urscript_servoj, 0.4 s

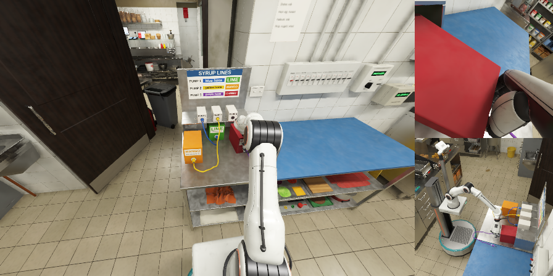R joints 14 46 78 -52 61 81, 720 -255 55, 5 14 -99, 1 -99 -14, 12, tips 17 47 177, 34 83 178, 8 79 178, -15 61 80, -31 59 73. Torso joints 578. Base. Camera 24 144 795, 76 -10 -64, -14 -99 0
servoj([0.2501, 0.8044, 1.3537, -0.9028, 1.0561, 1.4188])
rq_move(232)
set_thumb([0.017, 0.047, 0.177])
set_index([0.034, 0.083, 0.178])
set_middle([0.008, 0.079, 0.178])
set_ring([-0.015, 0.061, 0.080])
set_little([-0.031, 0.059, 0.073])
set_torso([0.578])
set_base([0.000, 0.000, 0.0000])

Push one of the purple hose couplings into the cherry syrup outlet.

servoj([0.3650, 0.8752, 1.1861, -0.5372, 1.1432, 1.0182])
rq_move(255)
set_thumb([0.024, 0.079, 0.166])
set_index([0.031, 0.067, 0.173])
set_middle([0.008, 0.065, 0.171])
set_little([-0.030, 0.059, 0.073])
set_base([0.000, 0.000, 0.0009])
